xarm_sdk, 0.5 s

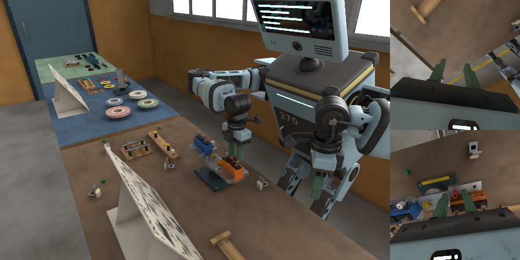R 415 -28 133, 0 0 -100, 1 100 0, 33. L 434 318 228, 1 0 -100, -77 -63 -1, 44. Base. Camera 977 637 701, -45 -76 -47, -85 52 -3
right.set_servo_cartesian([415.1, -28.0, 133.2, 179.7, 0.3, 179.6])
right.set_gripper_position(251)
left.set_servo_cartesian([434.2, 318.2, 228.4, -179.3, -0.4, -50.7])
left.set_gripper_position(338)
base.move(0.0, 0.0, 0.0)

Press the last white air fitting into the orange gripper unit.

right.set_servo_cartesian([432.1, -72.6, 209.0, 179.7, 0.2, 179.6])
left.set_servo_cartesian([434.0, 318.2, 228.5, -179.3, -0.4, -50.7])
